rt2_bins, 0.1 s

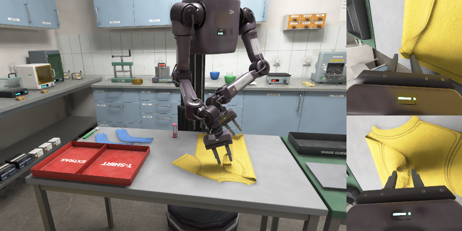R 386 -268 34, 25 23 -94, -70 -63 -34, 40. L 236 14 40, 48 43 -77, -57 -52 -64, 34. Base. Camera 903 -929 509, -76 57 -32, 61 79 -2

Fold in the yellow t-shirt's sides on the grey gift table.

0 129 128 128 122 135 128 138 129 128 129 121 136 128 138 128 128 128
